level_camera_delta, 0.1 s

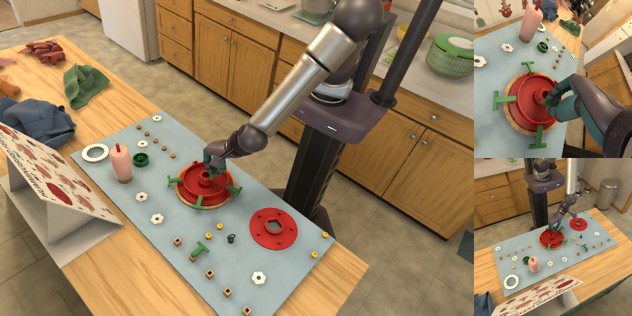R -4 739 676, 1 100 1, -73 0 69, 7, tips 14 35 124, 24 56 125, 7 57 125, -10 42 56, -22 42 51. Base. Camera 843, 6 71 71, 100 -9 0

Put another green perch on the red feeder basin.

R526502560501500499493t503517494i498491497m499492496r500500500l501499501
